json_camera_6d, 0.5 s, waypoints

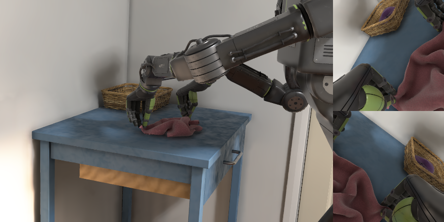R 68 16 1593, -5 98 19, -87 -14 47, 0, tips 16 34 123, 21 48 125, 3 47 125, -12 47 122, -27 49 109. L -74 39 1445, -6 98 20, 43 21 -88, 0, tips 15 -39 125, 22 -52 126, 3 -49 127, -12 -47 121, -27 -49 110. Base. Camera 1174, 6 -98 -21
{"right": {"position": [0.068, 0.016, 1.593], "rotation": [-0.492, 0.142, -0.859, -0.869, -0.139, 0.475], "gripper": 0.000, "thumb": [0.016, 0.034, 0.123], "index": [0.021, 0.048, 0.125], "middle": [0.003, 0.047, 0.125], "ring": [-0.012, 0.047, 0.122], "little": [-0.027, 0.049, 0.109]}, "left": {"position": [-0.074, 0.039, 1.445], "rotation": [0.901, -0.033, 0.433, 0.429, 0.210, -0.878], "gripper": 0.000, "thumb": [0.015, -0.039, 0.125], "index": [0.022, -0.052, 0.126], "middle": [0.003, -0.049, 0.127], "ring": [-0.012, -0.047, 0.121], "little": [-0.027, -0.049, 0.110]}, "base": [0.000, 0.000, 0.000]}

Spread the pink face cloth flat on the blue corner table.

{"right": {"position": [0.084, -0.069, 1.573], "rotation": [-0.374, 0.165, -0.913, -0.927, -0.086, 0.365], "gripper": 0.000, "thumb": [0.021, 0.075, 0.100], "index": [0.018, 0.023, 0.110], "middle": [0.006, 0.034, 0.118], "ring": [-0.012, 0.047, 0.122], "little": [-0.028, 0.050, 0.109]}, "left": {"position": [-0.036, -0.043, 1.413], "rotation": [0.844, -0.061, 0.532, 0.534, 0.168, -0.828], "gripper": 0.000, "thumb": [0.022, -0.086, 0.096], "index": [0.018, -0.024, 0.111], "middle": [0.006, -0.034, 0.118], "ring": [-0.012, -0.047, 0.121], "little": [-0.027, -0.049, 0.110]}, "base": [0.000, 0.000, 0.000]}
